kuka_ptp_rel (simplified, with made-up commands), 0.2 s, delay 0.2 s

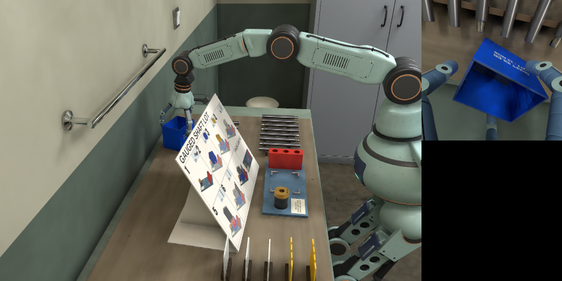R joints 7 62 41 -2 61 -77, 709 -94 89, 14 -6 -99, 33 94 -1, 108, tips 0 -62 146, 54 31 147, -54 31 147. Torso joints 280. Base. Camera 351 1222 750, 16 -87 -47, -99 -16 -3

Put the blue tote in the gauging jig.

PTP_REL {A1 0.00, A2 -0.05, A3 0.10, A4 0.00, A5 -0.05, A6 0.00}
GRIP(101.7)
SET_thumb({thumb_x 0.0, thumb_y 7.1, thumb_z 0.4})
SET_index({index_x -4.3, index_y -2.1, index_z 0.0})
SET_middle({middle_x 4.3, middle_y -2.1, middle_z 0.0})
